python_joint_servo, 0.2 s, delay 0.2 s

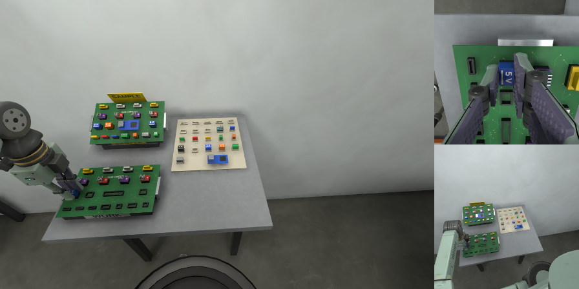R joints -92 102 86 107 77 90 -94, 606 290 59, 0 0 -100, 98 -20 0, 15. Torso joints 617. Base. Camera 233 -21 528, 67 -18 -72, -26 -96 0
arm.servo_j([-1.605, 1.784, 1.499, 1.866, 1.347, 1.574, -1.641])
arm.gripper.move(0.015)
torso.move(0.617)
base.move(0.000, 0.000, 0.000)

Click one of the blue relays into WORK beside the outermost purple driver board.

arm.servo_j([-1.605, 1.785, 1.498, 1.866, 1.346, 1.575, -1.641])
arm.gripper.move(0.029)
